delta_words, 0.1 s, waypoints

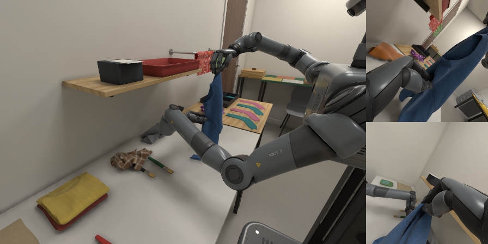R 165 114 794, -34 86 -37, -79 -48 -39, 0, tips 15 39 123, 24 50 125, 6 49 125, -13 47 121. L 116 345 761, 97 18 13, 13 -1 -99, 0, tips 16 -40 124, 24 -53 126, 6 -50 126, -13 -47 121. Base. Camera 1317, 1 43 90, 100 -2 0

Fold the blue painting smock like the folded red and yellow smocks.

R up 1 near 2 tipnear 1 cw 2t508539477i498475486m500486492r500500500 L left 4 up 3 near 7 ccw 3 tipleft 2 open 1t507457475i498526487m500515491r500500500 B499500500
